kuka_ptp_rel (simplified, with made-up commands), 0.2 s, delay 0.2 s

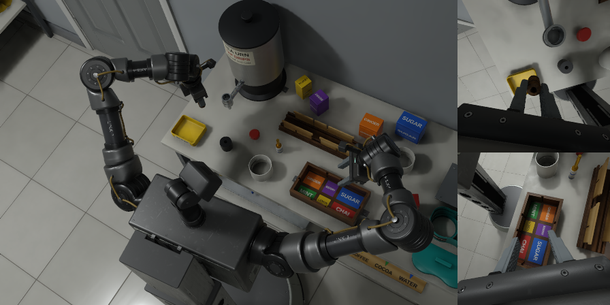R joints -25 128 29 117 -44 55 -132, 396 -311 919, -19 50 -85, 93 36 0, 50. L joints 141 29 -123 110 -70 38 128, 475 238 940, 1 0 -100, -62 -79 0, 23. Torso joints 511. Base. Camera -293 -564 2540, 34 34 -88, 44 -88 -17

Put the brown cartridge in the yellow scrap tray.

R: PTP_REL {A1 -0.13, A2 0.06, A3 -0.03, A4 -0.15, A5 0.03, A6 0.04, A7 -0.10}
L: PTP_REL {A1 -2.41, A2 4.08, A3 -1.62, A4 5.60, A5 1.13, A6 -5.84, A7 1.42}
L: GRIP(0.4)
